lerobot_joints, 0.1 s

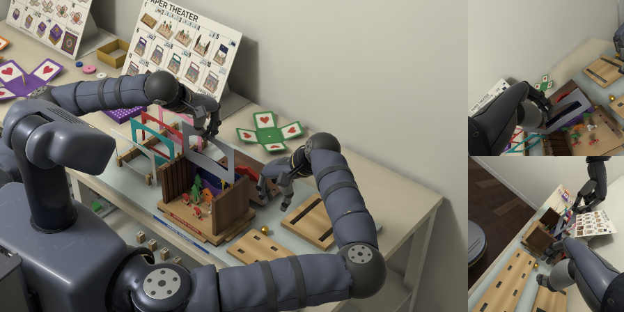R joints 96 51 -91 95 118 -65 -43, 528 -160 993, 0 0 -100, 13 99 0, 28, tips 15 25 125, 24 68 126, 6 68 125, -10 40 66, -22 39 59. L joints 88 29 -69 106 55 -91 59, 572 63 1061, 9 2 -100, -98 17 -9, 0, tips 14 -41 124, 24 -53 125, 6 -52 125, -10 -43 56, -22 -42 51. Torso joints 644. Base. Camera -488 -757 2066, 64 45 -62, 57 -82 -1
{"right_j1.pos": 96.5, "right_j2.pos": 50.6, "right_j3.pos": -91.3, "right_j4.pos": 95.0, "right_j5.pos": 118.4, "right_j6.pos": -64.8, "right_j7.pos": -43.1, "right_grip.pos": 30, "right_thumb_x.pos": 15.0, "right_thumb_y.pos": 24.7, "right_thumb_z.pos": 124.9, "right_index_x.pos": 24.0, "right_index_y.pos": 68.1, "right_index_z.pos": 125.5, "right_middle_x.pos": 6.0, "right_middle_y.pos": 68.1, "right_middle_z.pos": 125.4, "right_ring_x.pos": -9.8, "right_ring_y.pos": 40.0, "right_ring_z.pos": 66.1, "right_little_x.pos": -21.7, "right_little_y.pos": 39.3, "right_little_z.pos": 59.4, "left_j1.pos": 88.1, "left_j2.pos": 29.4, "left_j3.pos": -69.3, "left_j4.pos": 105.6, "left_j5.pos": 55.1, "left_j6.pos": -91.4, "left_j7.pos": 58.9, "left_grip.pos": 0, "left_thumb_x.pos": 14.4, "left_thumb_y.pos": -40.7, "left_thumb_z.pos": 124.2, "left_index_x.pos": 23.7, "left_index_y.pos": -53.1, "left_index_z.pos": 124.8, "left_middle_x.pos": 6.0, "left_middle_y.pos": -52.3, "left_middle_z.pos": 125.5, "left_ring_x.pos": -10.2, "left_ring_y.pos": -42.6, "left_ring_z.pos": 55.6, "left_little_x.pos": -22.1, "left_little_y.pos": -42.2, "left_little_z.pos": 50.7, "t1.pos": 644.0, "forward.pos": 0.0, "left.pos": 0.0, "turn_left.pos": 0.0}

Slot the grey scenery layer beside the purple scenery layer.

{"right_j1.pos": 96.5, "right_j2.pos": 50.6, "right_j3.pos": -91.3, "right_j4.pos": 95.0, "right_j5.pos": 118.5, "right_j6.pos": -64.8, "right_j7.pos": -43.2, "right_grip.pos": 30, "right_thumb_x.pos": 15.1, "right_thumb_y.pos": 25.4, "right_thumb_z.pos": 124.9, "right_index_x.pos": 24.0, "right_index_y.pos": 68.2, "right_index_z.pos": 125.5, "right_middle_x.pos": 6.0, "right_middle_y.pos": 68.2, "right_middle_z.pos": 125.4, "right_ring_x.pos": -9.9, "right_ring_y.pos": 40.0, "right_ring_z.pos": 66.2, "right_little_x.pos": -21.5, "right_little_y.pos": 39.3, "right_little_z.pos": 59.5, "left_j1.pos": 87.9, "left_j2.pos": 29.4, "left_j3.pos": -69.4, "left_j4.pos": 105.6, "left_j5.pos": 54.9, "left_j6.pos": -91.3, "left_j7.pos": 59.0, "left_grip.pos": 0, "left_thumb_x.pos": 14.7, "left_thumb_y.pos": -55.7, "left_thumb_z.pos": 118.3, "left_index_x.pos": 22.0, "left_index_y.pos": -46.8, "left_index_z.pos": 122.4, "left_middle_x.pos": 5.1, "left_middle_y.pos": -43.6, "left_middle_z.pos": 120.9, "left_ring_x.pos": -10.4, "left_ring_y.pos": -42.4, "left_ring_z.pos": 55.6, "left_little_x.pos": -21.4, "left_little_y.pos": -41.7, "left_little_z.pos": 51.2, "t1.pos": 644.0, "forward.pos": 0.0, "left.pos": 0.0, "turn_left.pos": 0.0}
